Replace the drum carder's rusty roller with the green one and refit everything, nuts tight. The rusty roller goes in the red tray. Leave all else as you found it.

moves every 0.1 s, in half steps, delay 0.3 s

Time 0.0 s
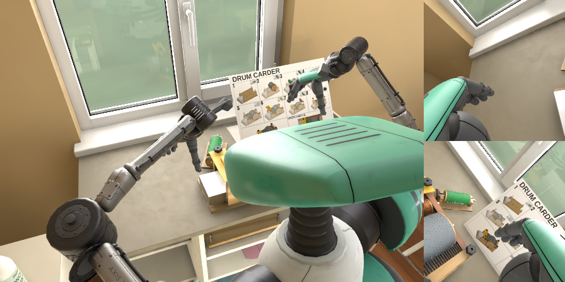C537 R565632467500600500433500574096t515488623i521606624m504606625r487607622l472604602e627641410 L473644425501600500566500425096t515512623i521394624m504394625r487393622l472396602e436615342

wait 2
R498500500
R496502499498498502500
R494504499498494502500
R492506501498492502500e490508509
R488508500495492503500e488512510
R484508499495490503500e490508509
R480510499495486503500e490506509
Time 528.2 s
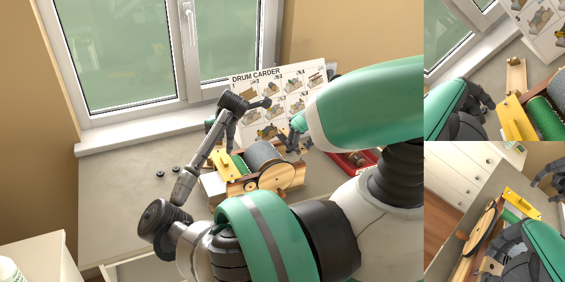C537 R557660449501600500404501471018t515529624i524562625m507563625r490542556l478542551e647620411 L502652450499600499531499405035t515488624i515419625m507457574r490459566l479461560e466642366

hold
hold
hold
hold
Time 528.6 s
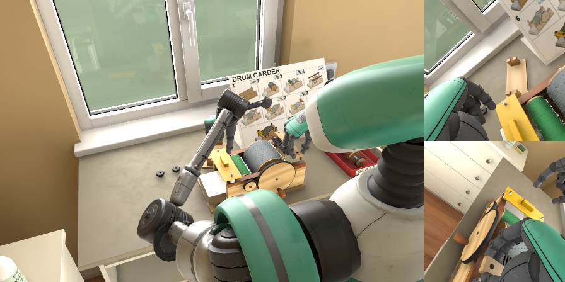C537 R556663448501600500404501471018t515529624i524562625m507563625r490542556l478542551e647620411 L503652450499600499531499405035t515488624i515419625m507457574r490459566l479461560e466642366

R504500499502498500500
R508502500503498503500
R510504500503500503500
R512504501504500501500
R510504500506498501500
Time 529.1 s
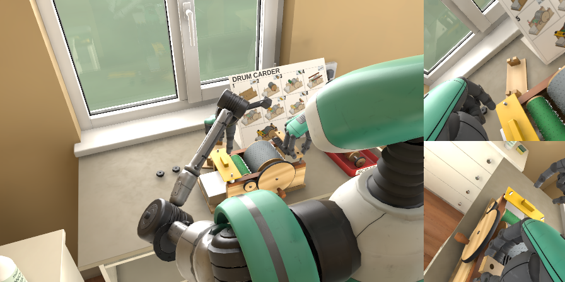C537 R557663449500600502405500470018t515529624i524562625m507563625r490542556l478542551e648620410 L502652450499600499531499405035t515488624i515419625m507457574r490459566l479461560e466642366

R508504500
R509504498504500501500
R506504499
R504506501
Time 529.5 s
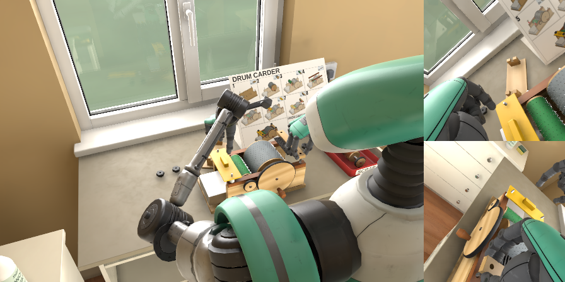C537 R559664449499600505405500469018t515529624i524562625m507563625r490542556l478542551e650620409 L503652450499600499531499405035t515488624i515419625m507457574r490459566l479461560e466642366

R500508500
R500510498
R500510498500498500500
R500514500
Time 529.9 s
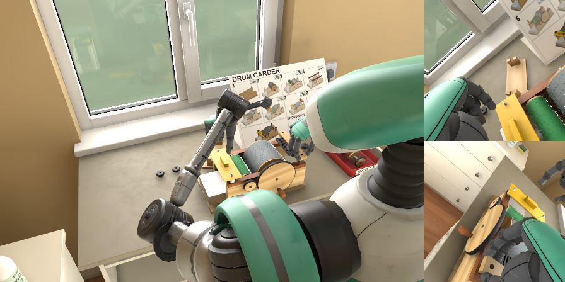C537 R560666449498600506405500469018t515529624i524562625m507563625r490542556l478542551e651621408 L503652450499600499531499405035t515488624i515419625m507457574r490459566l479461560e466642366

R500498500500500500500
hold
hold
hold
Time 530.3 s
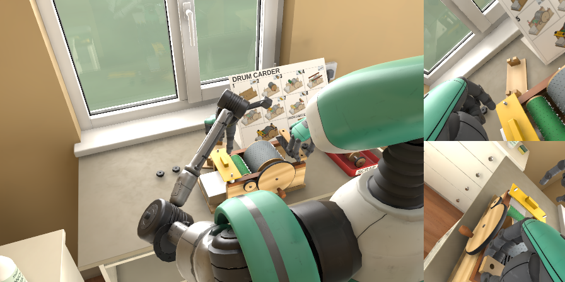C537 R560666449498600506405500469018t515529624i524562625m507562625r490542556l478542551e651621408 L503651450499600499531499405035t515488624i515419625m507457574r490459566l479461560e466642366

hold
hold
R500502500
R500506500
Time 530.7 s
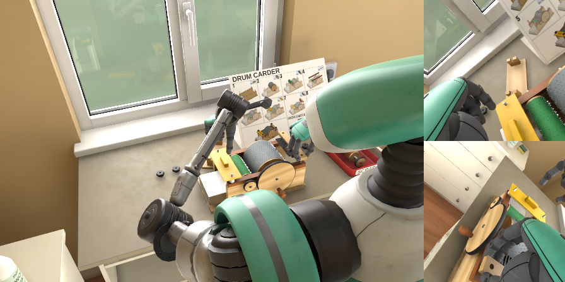C537 R560666449498600506405500469018t515529624i524562625m507562625r490542556l478542551e651621408 L502652450499600499531499405035t515488624i515419625m507457574r490459566l479461560e466642366

R500508500
R500500500
hold
R500500500
